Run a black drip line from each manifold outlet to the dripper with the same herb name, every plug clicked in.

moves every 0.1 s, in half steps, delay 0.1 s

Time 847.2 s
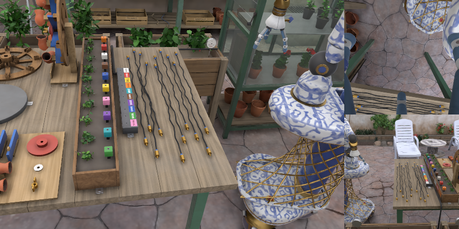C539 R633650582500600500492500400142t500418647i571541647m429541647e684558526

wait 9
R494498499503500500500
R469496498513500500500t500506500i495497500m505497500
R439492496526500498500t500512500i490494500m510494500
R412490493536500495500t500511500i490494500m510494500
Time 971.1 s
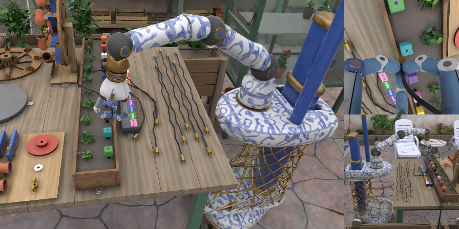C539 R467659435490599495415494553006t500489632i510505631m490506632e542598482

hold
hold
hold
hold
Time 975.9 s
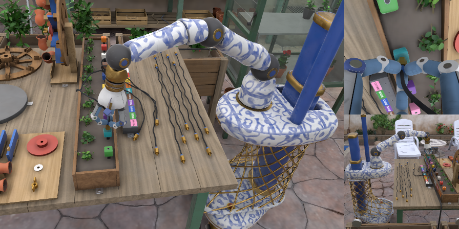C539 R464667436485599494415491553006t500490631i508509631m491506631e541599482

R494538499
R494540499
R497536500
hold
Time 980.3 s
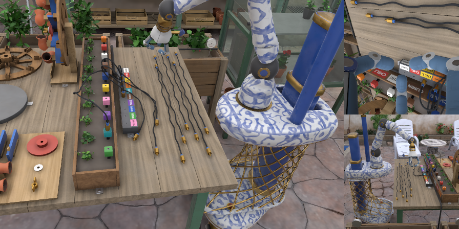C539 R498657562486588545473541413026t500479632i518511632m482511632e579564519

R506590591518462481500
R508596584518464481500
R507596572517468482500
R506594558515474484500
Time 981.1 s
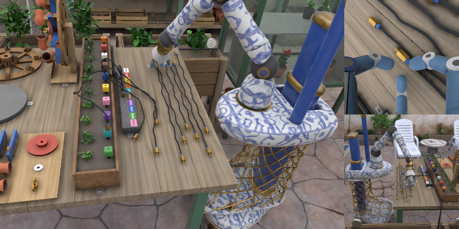C539 R500692589485581557520559422026t500479632i518511632m482511632e555579529

hold
hold
R497510512500502500500
R494522519500504500500
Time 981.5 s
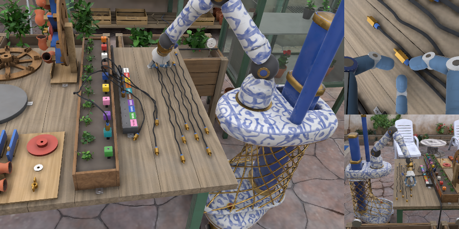C539 R499693589484581557520559422026t500479632i518511632m482511632e554580529

R495526516502504499500
R499522508502504499500
R501512504500502500500
hold
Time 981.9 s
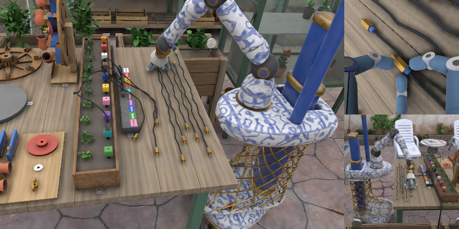C539 R499698592487580558518559422026t500479632i518511632m482510632e550584531

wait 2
Rt500505500i496498500m504498500
hold
Rm504498500
Rt500503500i496498500m504498500
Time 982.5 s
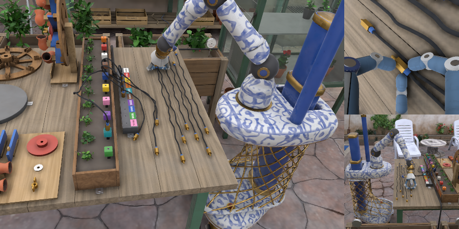C539 R499698593487581558518559421020t500483632i516509632m484509632e550584531

Rt500503500i496498500m504498500
Rt500504500i496498500m500500501
Rt500504500i495497500m499500500
Rt500504500
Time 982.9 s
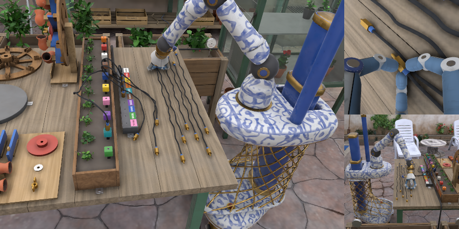C539 R499698592487581558518559421013t500487632i513508633m487507633e550584531

Rt500498500i495497499
Ri494496498
Rt500501500i496498497m504499498
Rt500505498i494497495m508497496
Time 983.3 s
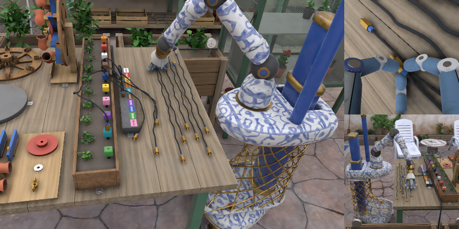C539 R499698592487581558518559421012t500487632i510506634m485508633e550584531

Ri494497495
R500502500t500504498i494497495m508496495
Rt500504498i493496494m508496494
Ri492496494m509495494
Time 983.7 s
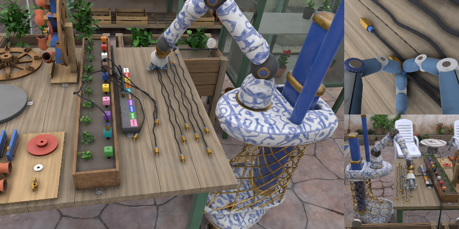C539 R499698593487580558518559422010t500490631i510505634m486508634e550584531

Rt500504498i491496493m510495493
R500502500t500504499
R500498500t500504499i490495492m511494492
R500490500t500504499i489495491m512494492
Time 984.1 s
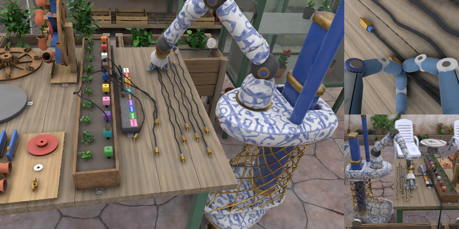C539 R499698592487580558518559421008t500491629i510505633m486507633e550584531

R498482501t500503499i491496493m511495492
R500476500t500501500i493498495m508498495
R500468503490500497500
R498460504476500495500
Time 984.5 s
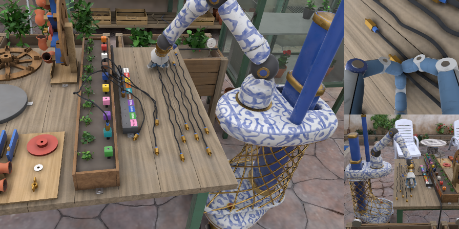C539 R499695592487580558518559421004t500493629i509503632m487505632e552582531

R500454507465500494500i492497495m508497495
R499452506461500492500t500502499i491497494m509496494
R498462501468500494500i490496493m510496493
R500482500t500503498i490496492m511496492
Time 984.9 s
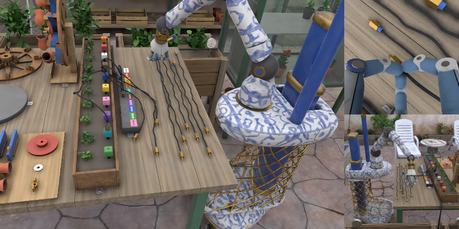C539 R499686593492592539520540410004t500493629i509503632m487506632e563579544

R500496500t500502499i491497493m509497493
Rt500501500i493498495m507497495
hold
hold
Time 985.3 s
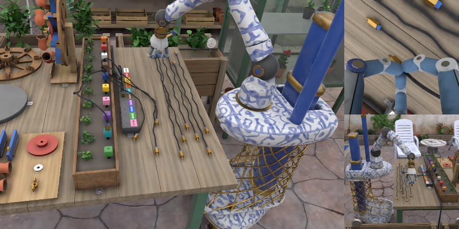C539 R498684592493594532521533408004t500493629i509503632m487505632e565579546

hold
hold
R500502500
hold
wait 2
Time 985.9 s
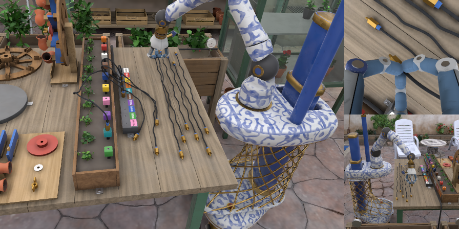C539 R499684593493594532521533408004t500493629i509503632m487505632e565579547

R501510494507500502500
R503524490514500502500
R503530488518500504500
R503532490520500503500i492497494m508497495
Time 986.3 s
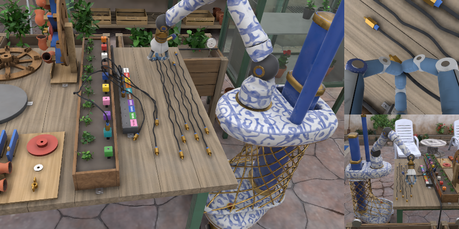C539 R499688592491592539520540411004t500493630i509503632m487505632e563579544

R503530488520500503500
R503530488521500504500t500502498i491497493m508497494
R502530489518500504500t500504498i489495493m510496493
R502526489515500504500i490496493m509496494e467516462
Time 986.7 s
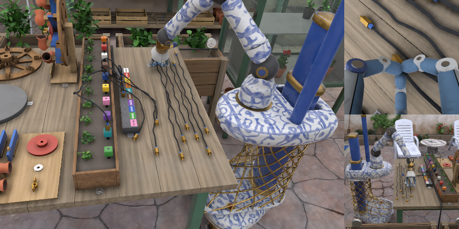C539 R499694590488585552519553417004t500493630i509503632m488505632e556580535

R502516493511502502500m510496494e480510477
Rt500503500i491496494m508497495e493504490
hold
hold
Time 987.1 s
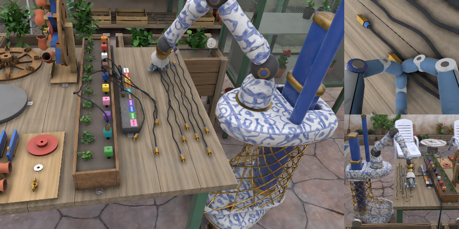C539 R500697589487581557517559421001t500493630i507504632m491505631e551582529

Rt500501500i495498497m503499499
hold
Rt500497501i499500498m500501499
Rt500491501i506504499m495504500
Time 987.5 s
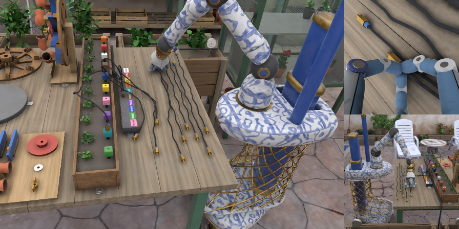C539 R500697589488581557517559421001t500493631i508504633m491505632e551582529

Rt500487503i510506500m492506501
Rt500489501i510506501m492505502
hold
hold
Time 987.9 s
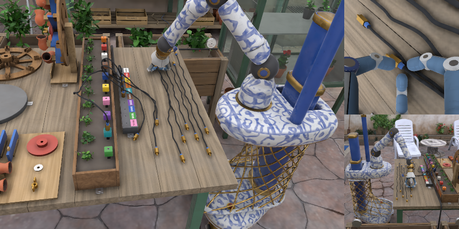C539 R500697589488581557517558421023t500480633i517509632m483510632e551582529

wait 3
R500498500
R498486501
R500476503500498500500
R501482502
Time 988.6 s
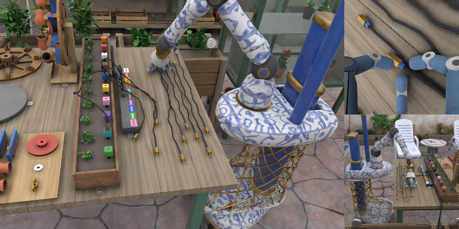C539 R499696589488581557517559421026t500479632i518510633m482511633e552582529

hold
hold
R498504504501494502500
R495508506501488502500
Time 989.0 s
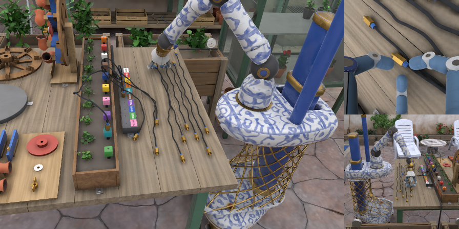C539 R499694589487581557518558421026t500479632i518510633m482511633e554580529

R494512509500482500500
R493514510500480500500
R494518509500484500500
R496518505500490500500
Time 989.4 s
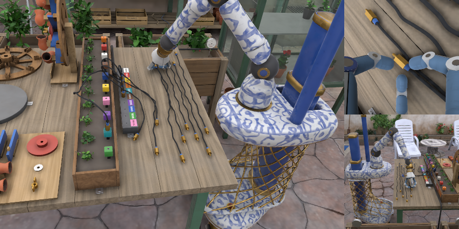C539 R498696591480581555527559424026t500479632i518510633m482511633e552581530

R500512503
hold
hold
hold
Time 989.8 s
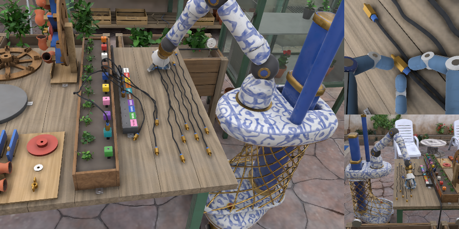C539 R497699591477581554531559425025t500479632i518509632m482509632e551583529

R498500501t500506500i496499501m505499500
R498498501
Rt500505500i496498500m505498500
R498500501t500504500i495498500m504498500
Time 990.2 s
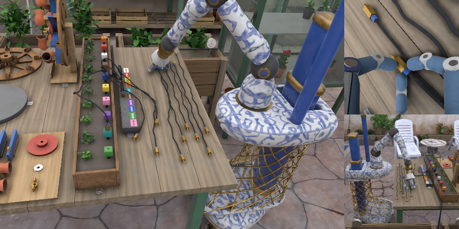C539 R497698591478581554531559425018t500484632i515508633m485508633e551583530

Rt500504500i495498500m504497500
R500502500t500499500i495497500m502499500
Ri495497499m500500499
R500500500t500501500i497498498m503499498
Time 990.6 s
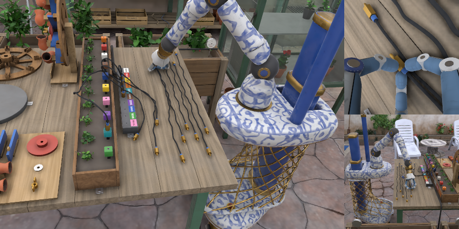C539 R497698591478581555531559425013t500486632i512506634m487507634e551583529

R498492501t500505498i494497495m507497496
R500486500
R500478500m507497496
R500472503499500498500t500503498i494497495m507496495
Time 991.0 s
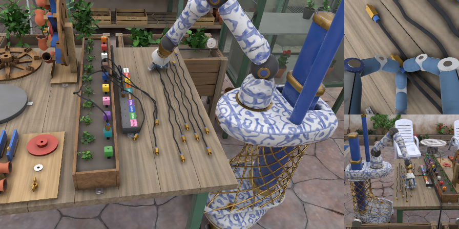C539 R497697591478581554531559425010t500488631i511505633m488506633e552582530

R499464506485502494500t500503498i493497494m508496494
R499458506472502489500t500503498i492496494
R499452506465500486500t500503498i491496493m510496493
R498454501465498486500t500504498m510495493
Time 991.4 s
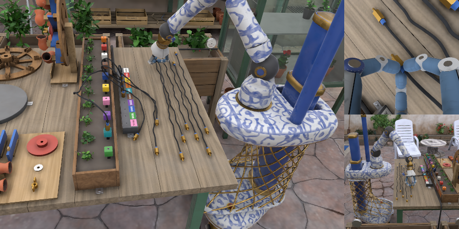C539 R498689592484589543533546418007t500489630i510505632m489505632e561578539

R497472500475498494500t500504498i490496493m510495493
R498490501m511495493
R500498500t500504498i489495492m511495492
Rt500503499
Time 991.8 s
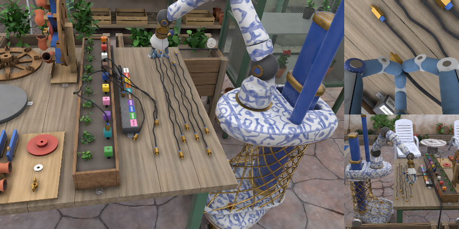C539 R497684592487594530536533413004t500492628i510504632m489504632e567578548

Rm511496492
hold
hold
hold
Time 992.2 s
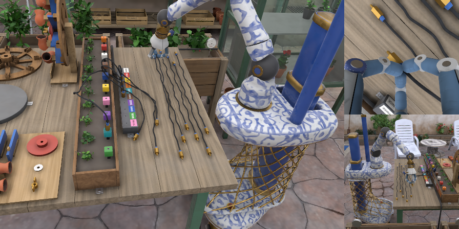C539 R497684592487594530536533413003t500493627i509504632m490504632e567578548

hold
hold
hold
hold
